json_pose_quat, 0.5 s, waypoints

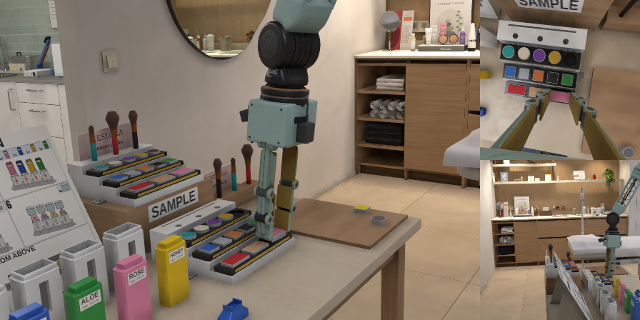R 687 -92 56, 9 7 -99, 1 -100 -7, 51. Camera 93 798 455, 58 -77 -25, -81 -59 -5
{"arm": {"position": [0.687, -0.092, 0.056], "rotation": [0.034, -0.998, -0.003, -0.045], "gripper": 0.051}}

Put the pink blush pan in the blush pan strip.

{"arm": {"position": [0.689, -0.094, 0.051], "rotation": [0.031, -1.000, -0.002, -0.001], "gripper": 0.066}}
